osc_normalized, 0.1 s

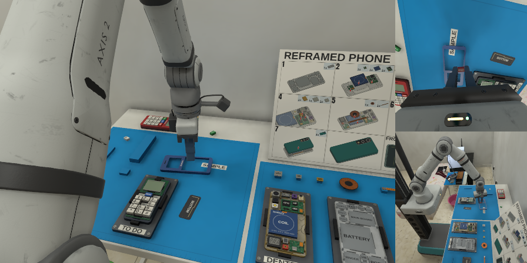R 570 50 61, 1 0 -100, -96 -27 -1, 16. Camera 0 -168 518, 80 27 -54, 29 -96 -6

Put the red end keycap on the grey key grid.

[-0.083, 0.026, 0.000, 0.002, 0.012, 0.267, 0.77]
